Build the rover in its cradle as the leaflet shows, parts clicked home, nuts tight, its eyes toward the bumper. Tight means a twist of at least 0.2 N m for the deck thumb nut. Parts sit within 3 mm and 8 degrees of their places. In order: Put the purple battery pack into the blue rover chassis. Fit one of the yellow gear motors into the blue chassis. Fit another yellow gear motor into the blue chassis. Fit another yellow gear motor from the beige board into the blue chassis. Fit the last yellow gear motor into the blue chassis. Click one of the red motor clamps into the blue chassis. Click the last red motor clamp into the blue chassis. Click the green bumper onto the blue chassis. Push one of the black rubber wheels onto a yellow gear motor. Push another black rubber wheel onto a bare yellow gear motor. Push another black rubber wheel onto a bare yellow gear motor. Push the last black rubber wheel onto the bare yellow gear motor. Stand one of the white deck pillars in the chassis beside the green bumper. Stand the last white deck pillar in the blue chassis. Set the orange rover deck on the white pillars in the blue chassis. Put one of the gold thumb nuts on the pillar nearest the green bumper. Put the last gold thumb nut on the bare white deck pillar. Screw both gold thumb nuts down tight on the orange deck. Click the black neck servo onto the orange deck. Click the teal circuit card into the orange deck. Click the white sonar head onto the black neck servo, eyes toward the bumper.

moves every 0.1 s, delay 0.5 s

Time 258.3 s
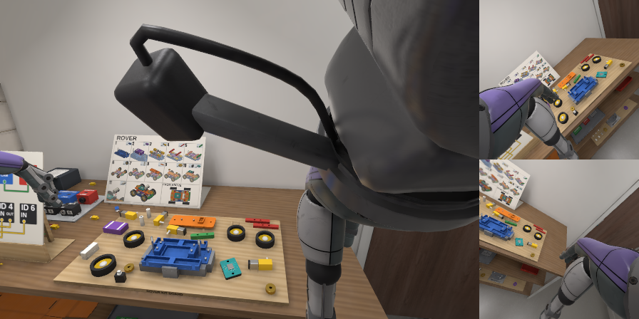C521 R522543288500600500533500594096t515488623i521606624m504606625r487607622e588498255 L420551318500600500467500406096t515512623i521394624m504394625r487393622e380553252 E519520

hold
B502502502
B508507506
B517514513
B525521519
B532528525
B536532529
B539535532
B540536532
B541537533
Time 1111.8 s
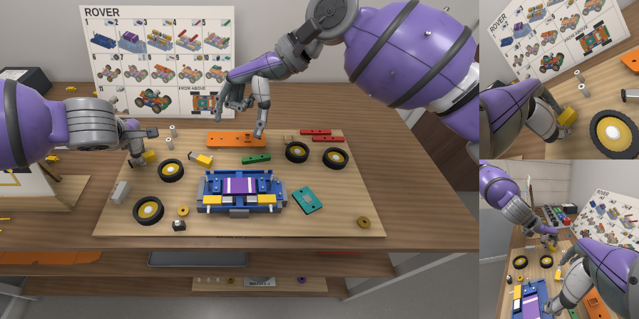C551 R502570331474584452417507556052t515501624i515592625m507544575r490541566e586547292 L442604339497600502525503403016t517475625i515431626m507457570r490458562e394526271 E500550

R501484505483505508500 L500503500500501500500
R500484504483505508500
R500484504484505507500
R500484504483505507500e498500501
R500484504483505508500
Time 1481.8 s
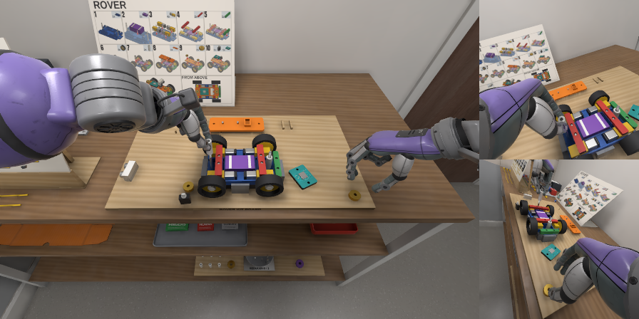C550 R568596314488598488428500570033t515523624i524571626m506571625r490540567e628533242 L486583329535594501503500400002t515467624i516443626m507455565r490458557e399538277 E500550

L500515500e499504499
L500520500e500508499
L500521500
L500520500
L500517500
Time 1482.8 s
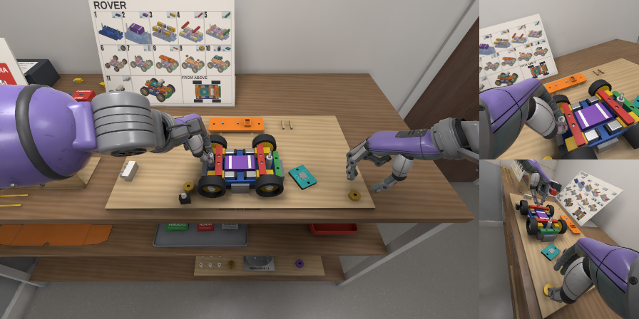C550 R568596314488598488428500570033t515523624i524571626m506571625r490540567e628533242 L486594329535594501503500400003t515467624i516443626m507455565r490458557e399542276 E500550

Lt500501500i500501500
Li500499500
Lt500502500i500498500
Lt500502500i500498500
L500499500t500503500i499497500
L500498500t500505500i499493499m500500502r500501503
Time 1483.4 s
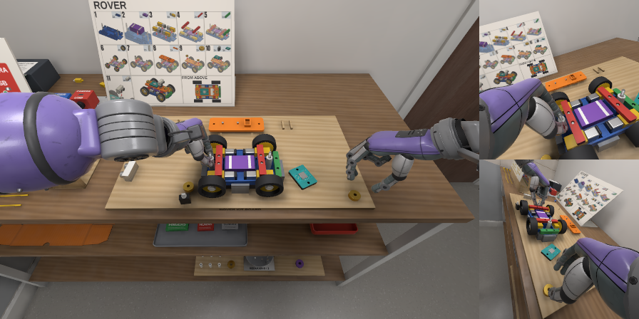C551 R568596314488598488428500570033t515523624i524571626m506571625r490540567e628533242 L486596329535594501503500400003t515467624i516442626m507455565r490458557e400544276 E500550

L500496500t500502500i499494499r500501505
L500490500m500502505r500501506
L500485500i500499500m500501504r500501505
L500484500t500499500
L500486499m500500502r500500502
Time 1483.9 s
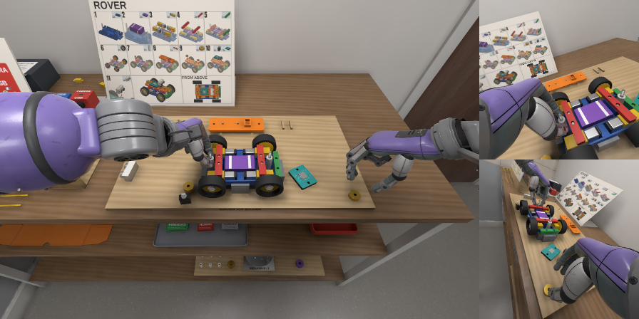C551 R568596314488598487428500570033t515523624i524571626m506571625r490540567e628533242 L486596329535594501503501400009t515471624i515439626m507455565r490458558e400544276 E500550

Lm500500502
L500497500m500500502r500500501
Lm500500502
Lm499500502
hold
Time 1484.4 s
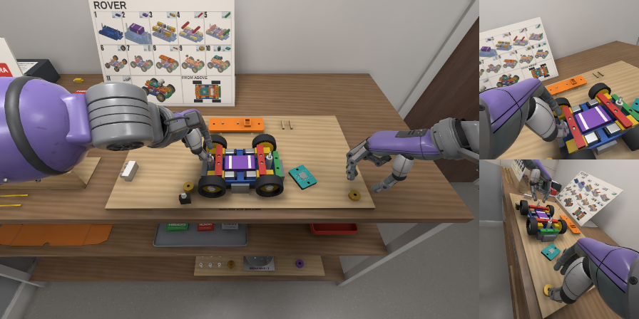C550 R568596314488598488428500570033t515523624i524571626m506571625r490540567e628533242 L486590329535594502503501400011t515472624i515435626m507457570r490460565e399542276 E500550

Lt500504501i500494501m499500505
Lt500516502i501482502m499495523
Lt500530501i504469501m499472545
Lt500535498i507467498m499448545
Lt501526496m500447528
Li505489497m502461508
Lm502481501
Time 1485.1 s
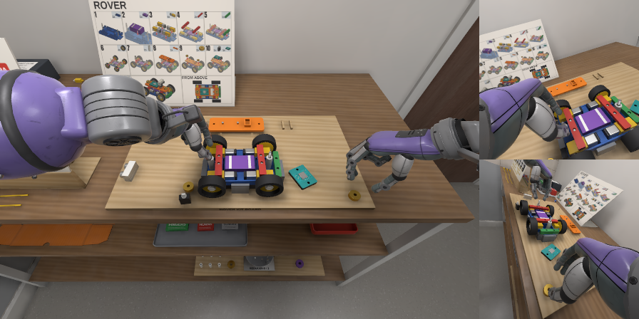C551 R568596314488598487428500570033t515523624i524571626m506571625r490540567e628533242 L486588329535594501503500400018t515476625i515428627m506457580r490460566e399541276 E500550

Lm501492500
hold
hold
hold
hold
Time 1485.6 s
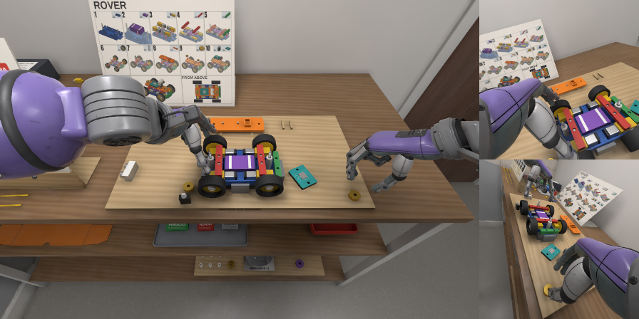C551 R568596314488598488428500570033t515523624i524571626m506571625r490540567e628533242 L486588329535594501503500400096t515511623i523396625m506396625r490460566e399541276 E500550

L504493512500501502500t499489502i500504501m500504500e509490510
L509486525500501505500t499483502i500510501m500510500e519485520
L514489536500500508500i500510500m500511500
L516498542500500510500t500494500m500511500
L516507544500500511500t500497500i500506499m500510500
L516513545500501511500t500494500i500499500m500502500r500500499
L516517544500501510500t500498500i500501500m500501500r499500500e543502522
L516519542500500510500t500499500m500501500e545502519
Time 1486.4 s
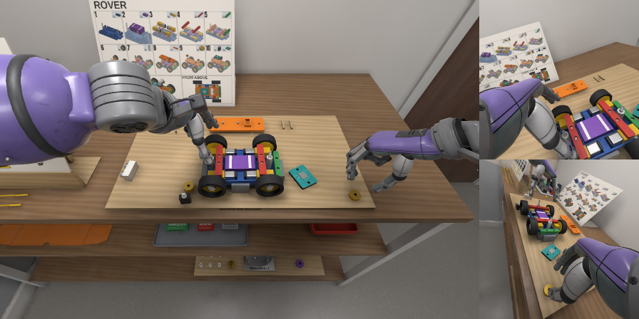C550 R568596314488598487428500570033t515523624i524571626m506571625r490540567e628533242 L489585336530595501502501400083t515500625i523404627m506400626r490460566e406536283 E500550

L515520540501500509500t500496500i500504500m500504500r500500499e547504517
L514522537501500509500t500501500i500503500m500503500r500500501e545507512
L509522526501500506500t500498500i500501500r501500500
L506521515501500504500t500503500i500501500r500500501
L501513506
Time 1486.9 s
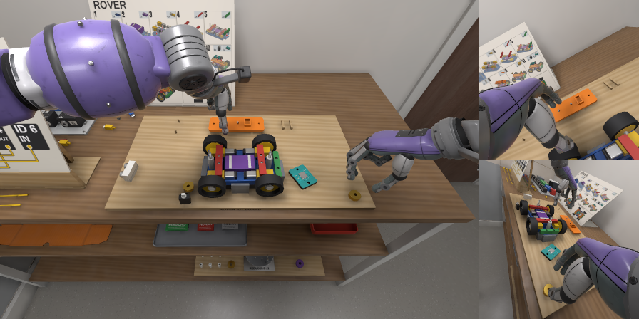C551 R568596314488598487428500570033t515523624i524571626m506571625r490540567e628533242 L495589356514599499501499400069t515492625i523409626m506409626r490460565e423536294 E500550

hold
hold
L500500500
L500502500
L500508500
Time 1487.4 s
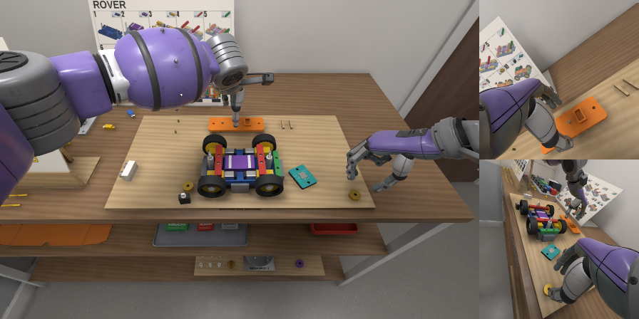C551 R568596314488598487428500570033t515523624i524571626m506571625r490540567e628533242 L501600372500600499501499400065t515492625i523412626m506412626r490460566e444540300 E500550

L500514500t500498500i500501500m500503500
L500516500t500496500i500504500m500505500
L500515500m500505500
L500509500t500496500i500504500m500505500
L500504500t500496500i500504500m500505500
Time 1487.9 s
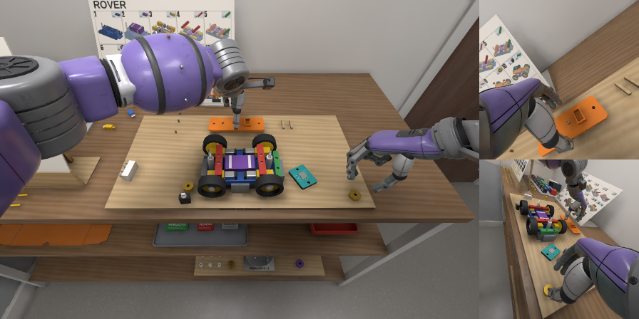C551 R568596314488598488428500570033t515523624i524571626m506571625r490540567e628533242 L501601373500600500501500400067t515494625i523412626m506412626r490460566e443540300 E500550

Lt500496500i500504500m500505500
Lt500496500i500504500m500502500
Lt500501500i500505500m500500499
Lt500500499i501500500m500501500
L500498499t500494499i500502499m500504499r500500499
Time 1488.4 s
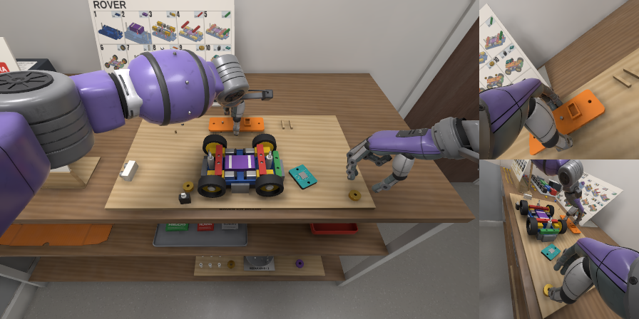C551 R568596314488598487428500570033t515523624i524571626m506571625r490540567e628533242 L501608373500600500501500400057t515490625i523417626m506418626r490460566e445544299 E500550

L501487495t501487499i500504499m500507499r500500497
L501474489t501484499i499506499m500508498e488483500
L501465476r500500497
L501463465t501485498i499508499m500509498r500500497
L502464458
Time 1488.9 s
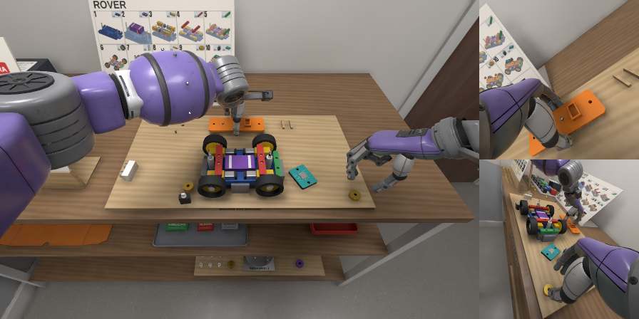C551 R568596314488598487428500570033t515523624i524571626m506571625r490540567e628533242 L501608373500600500501500400055t515490624i524420626m506420625r490460566e445544299 E500550

L503466456500499500500r500500497e481480496
L503469453r500499497e484480496
L503474452e487484496
L503487452r500499497e491492497
L503501453e494499498
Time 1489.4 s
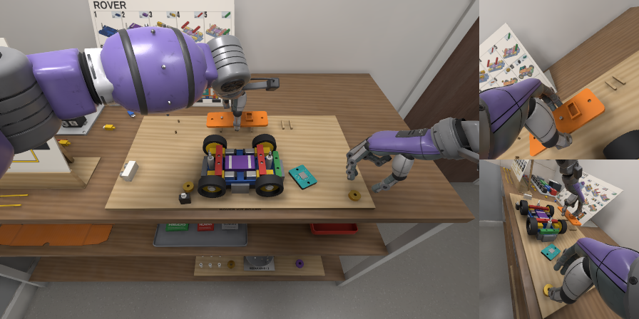C550 R568596314488598487428500570033t515523624i524571626m506571625r490540567e628533242 L502592359500600501501501400051t515487624i523421625m506421625r490460561e435536298 E500550

L502515465
L501520479r500499499
L501515491
L501506497499499500500
hold
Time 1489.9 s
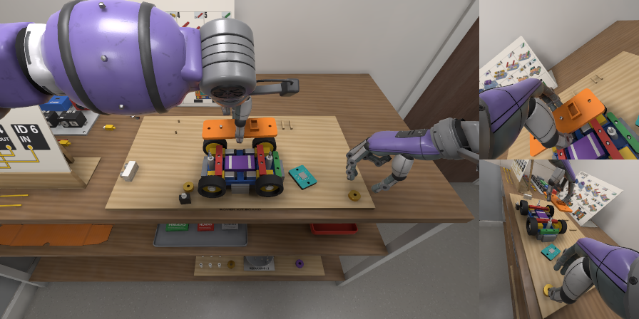C550 R568596314488598487428500570033t515523624i524571626m506571625r490540567e628533242 L503583335501600501502501400051t515487624i523421625m506421625r490459557e428530296 E500550

L500500500
hold
hold
L500501500500501501500
L500503501499501502500
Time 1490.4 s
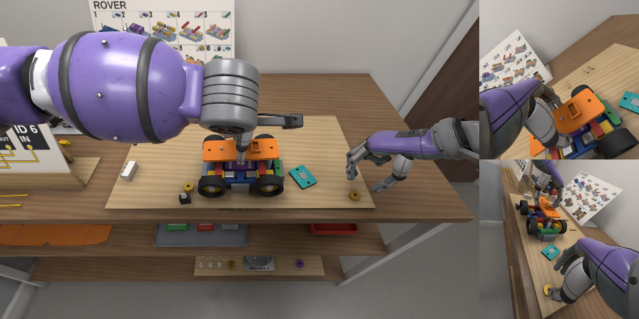C550 R568596314488598488428500570033t515523624i524571626m506571625r490540567e628533242 L504588329500600500503500400051t515487624i523421625m506421625r490458556e428533296 E500550

L500505501499501503500
L500506500
L500505500
L500505500
L500505500
L500506500
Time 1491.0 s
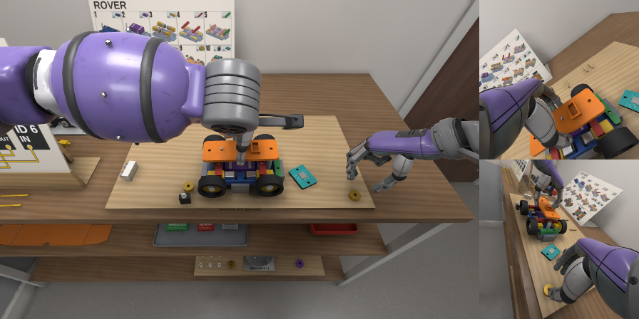C551 R568596314488598488428500570033t515523624i524571626m506571625r490540567e628533242 L503589329498600499501499400051t515487624i523421625m506421625r490458556e429533297 E500550

L500506500
L500506500
L500504500
hold
hold
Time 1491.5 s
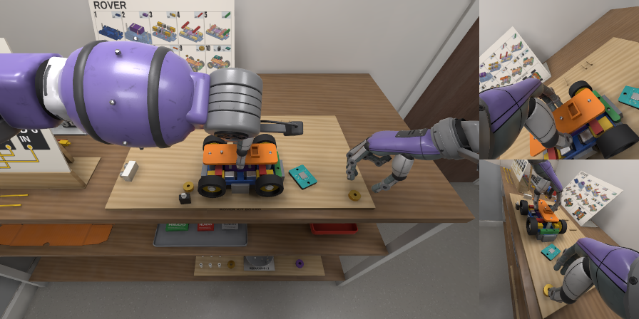C551 R568596314488598488428500570033t515523624i524571626m506571625r490540567e628533242 L503592329497600499501499400051t515487624i523421625m506421625r490458556e430535297 E500550

hold
R500507500 Lt500492499i500503500m500504499
R500514500 Lt499500500i500501500m500501500
R500516500 Lt500501500i500499500m500499500
R500513500 Lt500501500i500498500m500498500
R500508500 Lt500502500i500497500m500497500
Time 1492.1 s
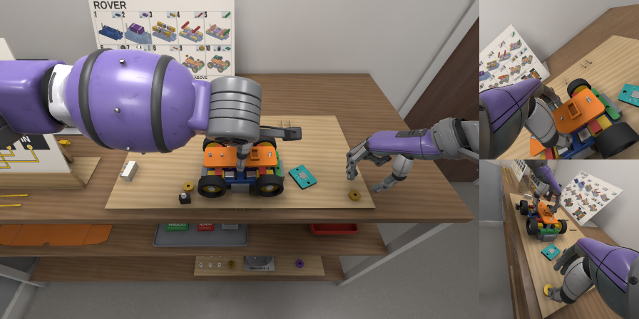C551 R568596314488598487428500570033t515523624i524571626m506571625r490540567e628533242 L503594329497600499501499400051t515487624i523421625m506421625r490458556e430536297 E500550

L500499500t500502500i500497500m500497500
L500498500t500505500i500495500m500494500r500501504
L499495500t500503500r500502506
L496488501i500497500r500502507
L491481502500498500500m500499500r500501506e492487498
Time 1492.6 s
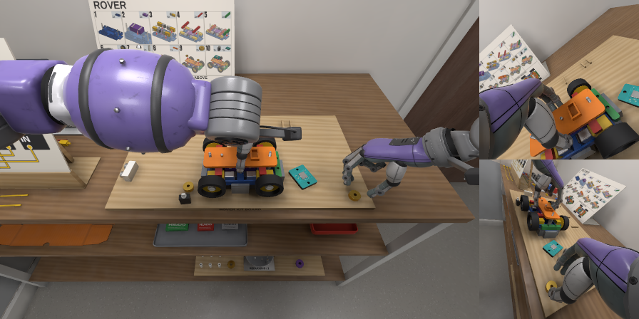C551 R568602314488598487428500570033t515523624i524571626m506571625r490540567e627535243 L503594329497600499501499400055t515489624i524419625m506419625r490458556e430536297 E500550

L479479505500495500500e482485494
L468480507500493500500t500496500i500504500m500503500r500500503e475487490
L461480509500492499500t500490500i500509500m500508500e470488486
L460479510500492499500t500487500i500513500m500512500
L460479509500492500500t500488500i500512500m500512500
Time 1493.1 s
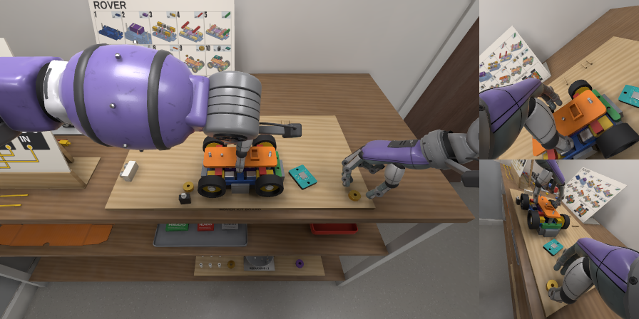C551 R568602314488598487428500570033t515523624i524571626m506571625r490540567e627535243 L502590329497600499501499400065t515493624i524414625m506413625r490460563e428533296 E500550

L461480509500492500500t500501500i500501500m500501500
L461479509500492500500t500496500i500502500m500502500r500500499
L461480509500491500500t500501500i500502500m500503500r501500500
L459482510500491500500t500496500i500505500r501500500e478492482
L459487510500491500500t500496500m500504500r500500501e481493483
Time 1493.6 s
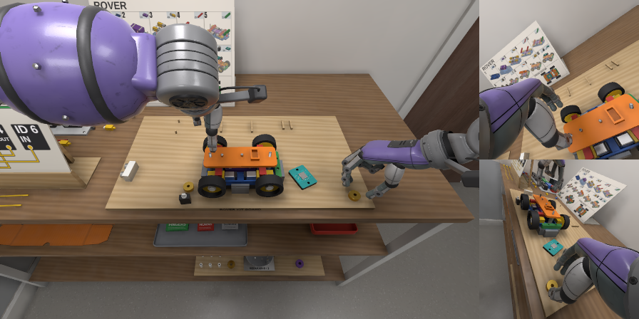C550 R568602314488598488428500570033t515523624i524571626m506571625r490540567e627535244 L487581333499600499513500401049t515485624i524422625m506420625r490460566e417528291 E500550

L458495510500491500500t500494499m500502499r499500499e481497482
L460503509500492500500t500499500m500502500r499500500
L466508508501493500500t500498500i500501500
L475511505501495500500t500494499i500504499m500504499r500500498
L487507503t500499500i500501500m500501500r501500500
